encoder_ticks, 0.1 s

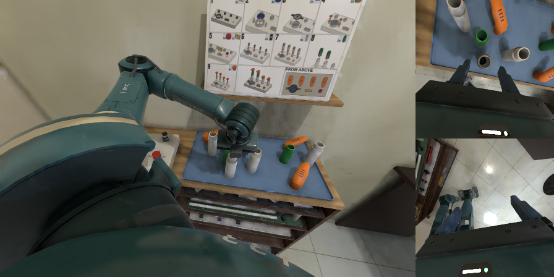R joints 89 92 -67 132 -75 106 -138, 282 -361 257, 0 0 -100, 0 -100 0, 110. L joints 101 62 -108 135 -113 90 114, 382 272 153, 30 25 -92, 65 -76 0, 63. Torso joints 414. Base. Head 49 41. Camera 84 64 530, 49 57 -66, 76 -65 0
3060,3096,1287,3551,1198,3256,480,110,3203,2757,816,3584,760,3067,3348,63,414,0,0,2048,2610,2518

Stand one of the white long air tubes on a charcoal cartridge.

3060,3095,1287,3551,1198,3256,481,110,3185,2760,807,3575,737,3052,3343,63,414,0,0,2048,2609,2517
